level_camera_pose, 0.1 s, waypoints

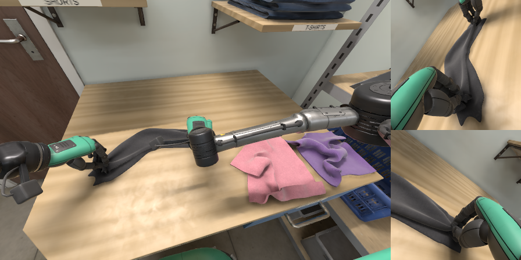R 8 401 337, 0 96 29, -4 -29 96, 0, tips 12 48 120, 17 57 126, 4 57 126, -13 51 122, -28 52 109. L -263 401 220, 7 99 10, -54 12 -83, 0, tips 16 -49 121, 22 -58 127, 3 -51 124, -12 -48 122, -27 -50 110. Base. Head -12 36. Camera 1232, 3 73 68, 100 -4 0
R502600334500596529496471596000t500500500i500500500m500500500r500500500l500500500 L434600305507599510446512417000t500500500i500500500m500500500r500500500l500500500 B500500500 E500500

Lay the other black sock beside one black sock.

R502601334500596528496472596000t508522488i502481492m501491495l500501500 L435601304507599510446512417000t504478487i498523490m501506497l500499500 B500499500 E502496
